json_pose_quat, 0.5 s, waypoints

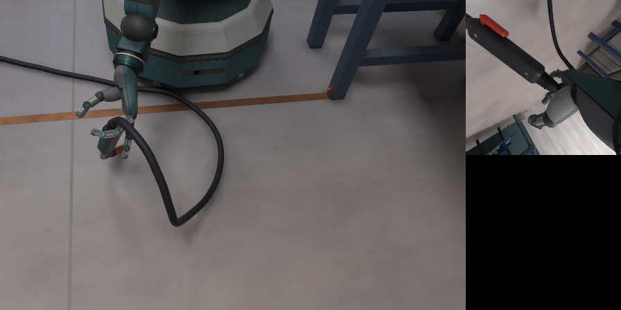R 635 -312 352, 47 -86 -18, 74 50 -45, 71, tips 15 13 124, 25 136 105, 4 62 125. Base. Camera 1254 -224 1102, -54 20 -81, 22 97 10
{"arm": {"position": [0.635, -0.312, 0.352], "rotation": [0.457, 0.225, 0.736, -0.446], "gripper": 0.071, "thumb": [0.015, 0.013, 0.124], "index": [0.025, 0.136, 0.105], "middle": [0.004, 0.062, 0.125]}, "base": [0.000, 0.000, 0.000]}

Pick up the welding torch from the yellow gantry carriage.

{"arm": {"position": [0.630, -0.310, 0.337], "rotation": [0.457, 0.223, 0.744, -0.435], "gripper": 0.069, "middle": [0.004, 0.060, 0.125]}}
